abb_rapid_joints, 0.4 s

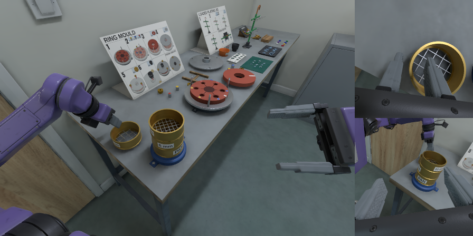R joints 154 66 41 120 25 -67 93, 377 -93 232, -16 95 -26, 87 26 41, 94. L joints -29 77 -127 133 45 113 -5, 422 383 76, 46 0 -89, 0 -100 0, 36. Torso joints 547. Base. Head 20 43. Camera 128 28 468, 69 25 -68, 34 -94 0
T_ROB_R: MoveAbsJ [153.9,65.9,41.3,120.1,25.4,-66.8,92.7], vmax, fine, tool0;
T_ROB_R: g_MoveTo 94.0;
T_ROB_L: MoveAbsJ [-28.9,76.6,-126.7,132.9,45.0,112.8,-5.4], vmax, fine, tool0;
T_ROB_L: g_MoveTo 35.8;
Set_torso [546.7];
Set_base [0.0,0.0,0.0];
Set_head [20.0,43.1];

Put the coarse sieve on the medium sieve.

T_ROB_L: MoveAbsJ [-34.6,73.1,-127.8,135.0,42.9,106.7,-3.1], vmax, fine, tool0;
